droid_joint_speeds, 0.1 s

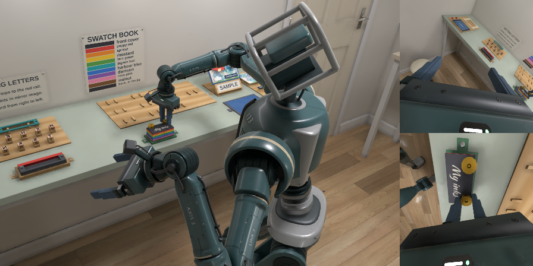R joints 100 41 -110 86 -81 78 -30, 522 -237 63, -1 -1 -100, 96 -30 -1, 25. L joints -15 62 66 136 77 -86 -149, 367 429 315, 88 0 -48, 9 -98 17, 110. Torso joints 373. Base. Camera -64 1063 934, 26 -80 -54, -93 -36 7

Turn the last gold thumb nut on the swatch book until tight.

[0.01, 0.00, -0.02, -0.02, 0.02, -0.01, 1.99, 0.89, 0.00, 0.00, 0.00, 0.00, 0.00, 0.00, 0.00, 0.00, 0.000, 0.000, 0.000, 0.00]
